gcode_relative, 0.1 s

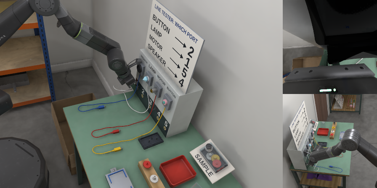R 591 -516 817, 43 -26 -87, -52 -85 0, 12. Base. Camera -249 -947 1635, 67 31 -67, 51 -85 13

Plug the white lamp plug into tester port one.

G91 G1 X0.0 Y0.0 Z0.0 A0.0 B0.0 C0.0 S25.8
